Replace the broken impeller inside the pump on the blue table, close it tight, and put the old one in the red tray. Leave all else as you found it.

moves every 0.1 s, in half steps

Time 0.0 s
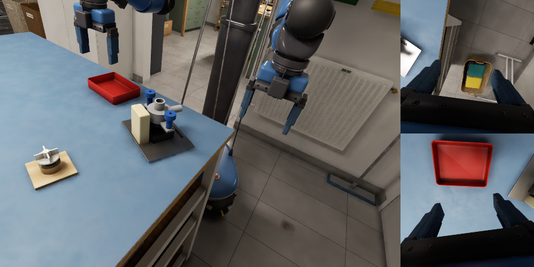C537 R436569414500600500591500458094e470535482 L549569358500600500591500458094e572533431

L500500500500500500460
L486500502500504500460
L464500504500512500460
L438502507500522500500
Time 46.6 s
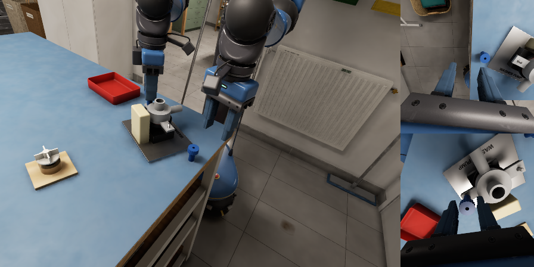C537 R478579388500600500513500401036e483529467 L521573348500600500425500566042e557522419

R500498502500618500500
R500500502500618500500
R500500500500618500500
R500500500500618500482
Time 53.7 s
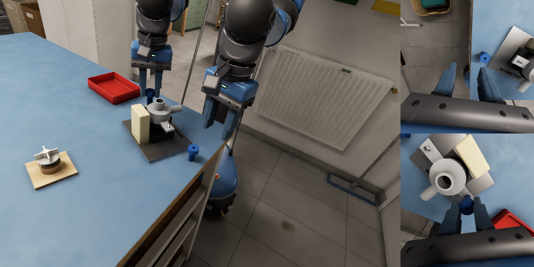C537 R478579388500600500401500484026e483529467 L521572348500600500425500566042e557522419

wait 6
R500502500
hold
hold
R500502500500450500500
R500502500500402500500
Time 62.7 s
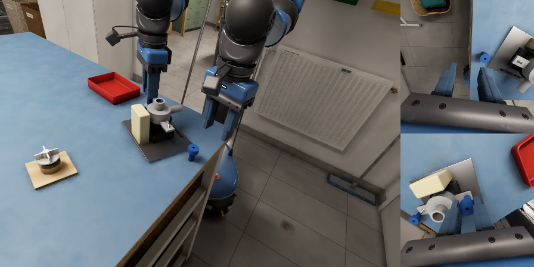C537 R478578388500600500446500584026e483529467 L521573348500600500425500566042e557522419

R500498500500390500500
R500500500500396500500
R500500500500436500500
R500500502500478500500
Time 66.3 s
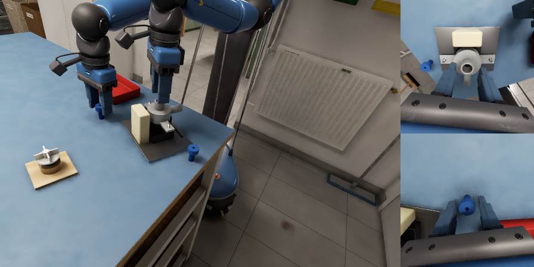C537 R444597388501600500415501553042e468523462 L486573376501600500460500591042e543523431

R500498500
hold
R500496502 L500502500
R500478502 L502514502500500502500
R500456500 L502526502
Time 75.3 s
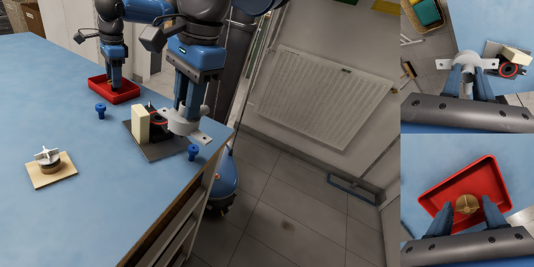C537 R441594428500600500446500584055e478541499 L502558340500600500439500579025e544505408

R488450479498500502500
R477450458496500504500
R465470438497502506500
R455492423495502509500
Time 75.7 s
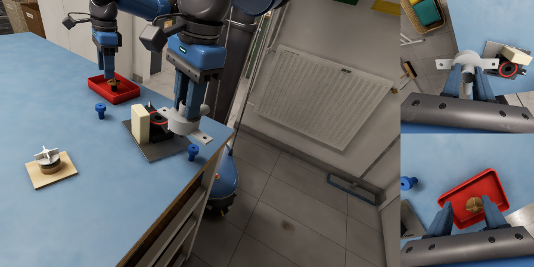C537 R437585419497600498446500584055e474539491 L502558341500600500439500579025e544505408

R450502415493502511500
R452502415493502511500
R453502419493502511500
R455502423493502509500
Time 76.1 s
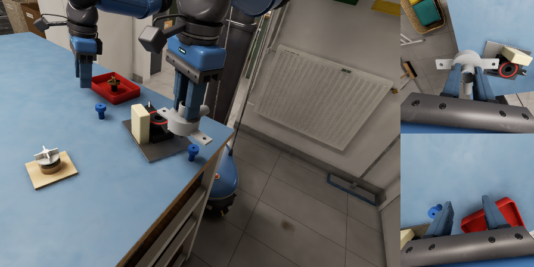C537 R426585401489599494447500585055e467532476 L502558340500600500439500579025e544505408

R465500442495500507500
R477500460497500506500
R490500481
hold
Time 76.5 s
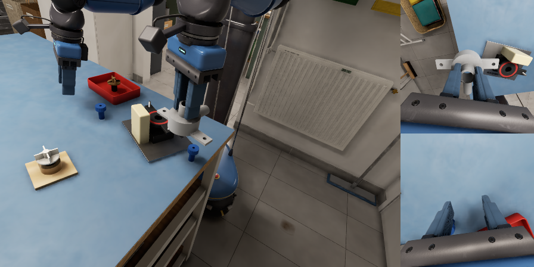C537 R420585391485599492448499585055e464526468 L502558340500600500439500579025e544505408

R500500502498500500500
hold
hold
B503500503
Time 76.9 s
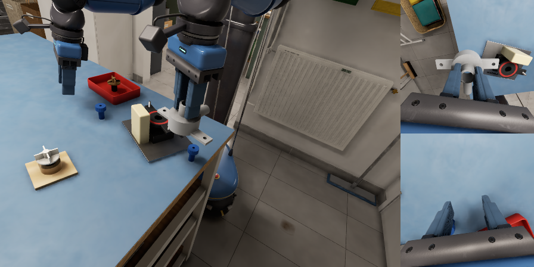C537 R420585391485598491448500585055e464527469 L502558341500600500439500579025e544505408

B508501507
R500500498 B514503512
B519504515
B523504519
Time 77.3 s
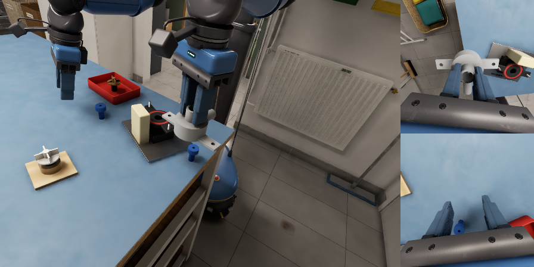C537 R423585383486598490445500584055e464527461 L506557335500600500437501577025e547505403

B525505522
B527505523
B527505523
B526505522
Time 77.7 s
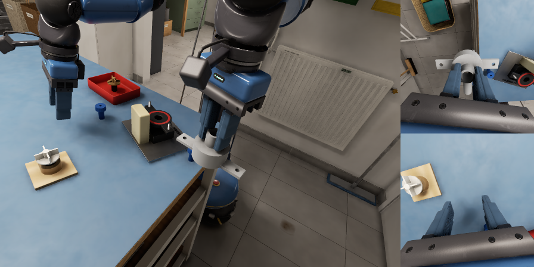C537 R429586362486598490439500580055e465527444 L516558320500600500431500573025e551505392

B523505520
B519504517
B515503514
B511501510
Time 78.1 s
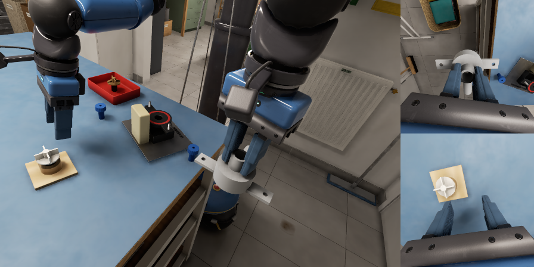C537 R436586347487599489435500576055e466527431 L524558310500600500428500569025e556505383

B505500505
hold
hold
hold
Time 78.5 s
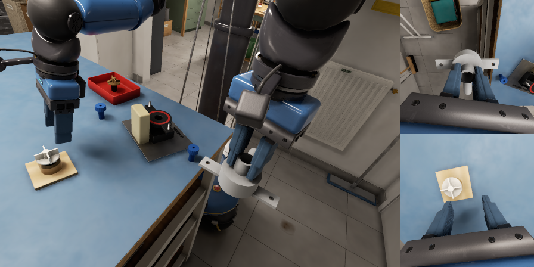C537 R437586345487599489435500576055e467527429 L525558309500600500427500568025e556505382

hold
hold
hold
hold
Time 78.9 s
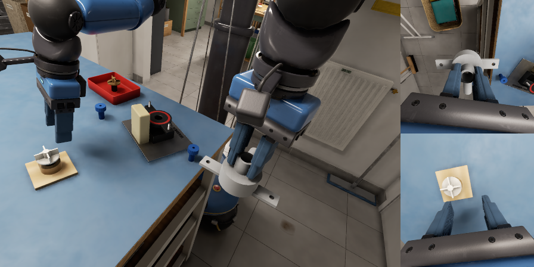C537 R437586345487598489434500576055e467527429 L526558309500600500427500568025e556505382

hold
hold
R497498478
R492502454
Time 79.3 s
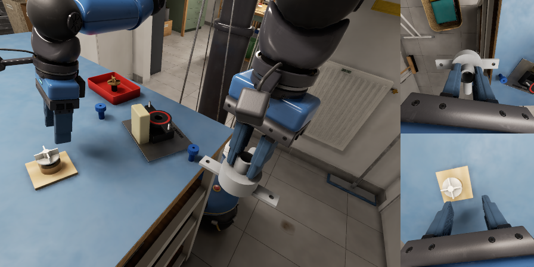C537 R436586344487599489435500576055e466525427 L525558309500600500427500568025e556505382

R491516447500498500500
R492532458
R495532476
R498526494498500500477
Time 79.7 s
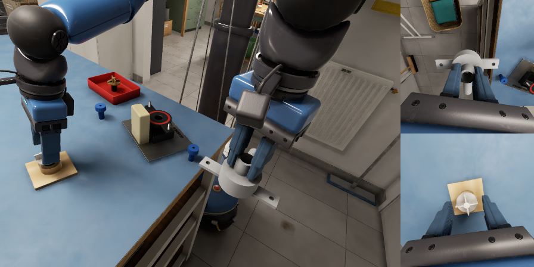C537 R435591334487599489434500575055e463516416 L525558308500600500427500568025e556505382

R502514502
R502504502
hold
R500500500
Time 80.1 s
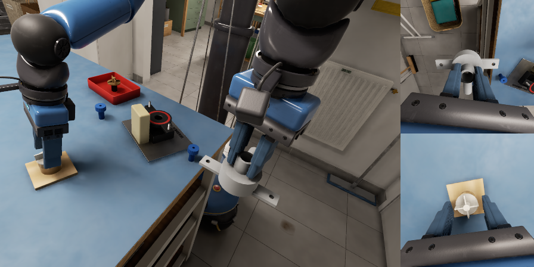C537 R435593335487598488434500575055e463515416 L525558309500600500427500568025e556505382

hold
hold
R500500502
hold
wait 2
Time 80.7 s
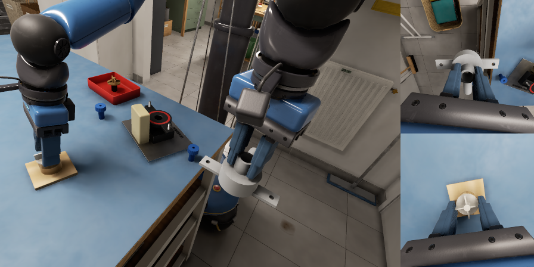C537 R435593335487598488434500575041e463515416 L526558309500600500427500568025e556505382

R500476500
R504452500
R526436503
R554432509
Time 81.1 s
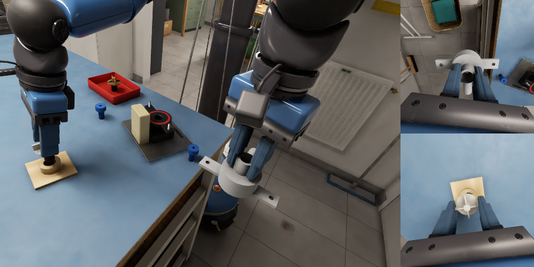C537 R437585335487598488434501575041e465518419 L525558309500600500427500568025e556505382

R579450512500498500500
R599472513
R605482513502496500500
R606484512
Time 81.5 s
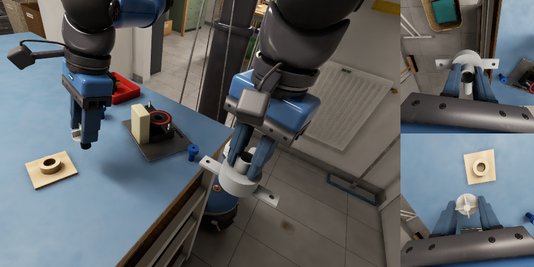C537 R457576338487598488432500574041e474524424 L526558309500600500427500568025e556505382

R606484512500498500500
R605484514500498500500
R605484516
R603482513500498500500
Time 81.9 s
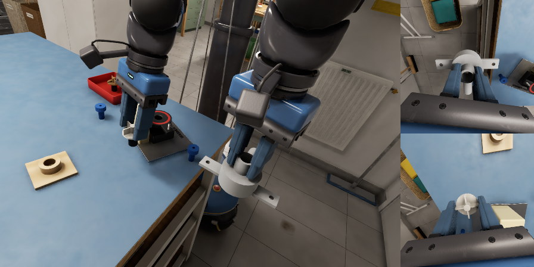C537 R480573340487598488431500573041e484526427 L525558309500600500427500568025e556505382

R604482511500496500500
R598484511
R578488510500498498500
R552492507
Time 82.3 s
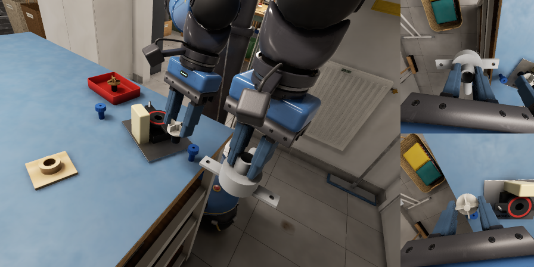C537 R501570343487598488430500571041e492526427 L526558309500600500427500568025e556505382

R526496503
hold
hold
hold
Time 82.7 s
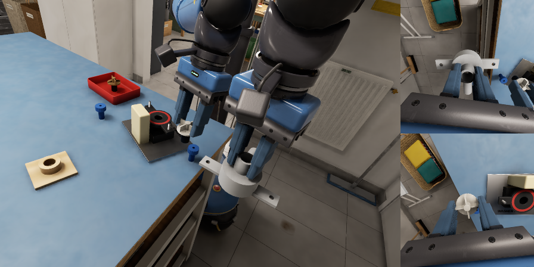C537 R504569343488598488430500571041e493526427 L525558309500600500427500568025e556505382

hold
R502498500
hold
hold
hold
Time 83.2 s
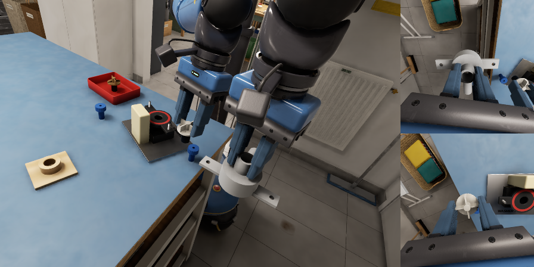C537 R504569343488598488430500571041e493526427 L526558309500600500427500568025e556505382

B496499496
B484497485
B468495471
B456494461
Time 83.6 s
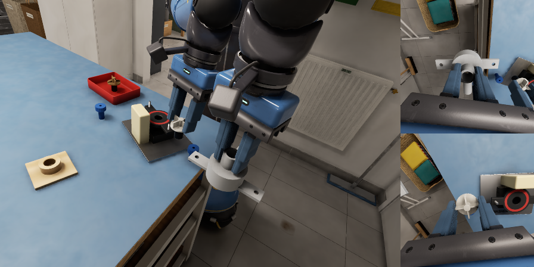C537 R499571349487599489433499574041e492526436 L519559314500600501430499571025e552505388

B452493457
B455493460
B466494469
B483497484
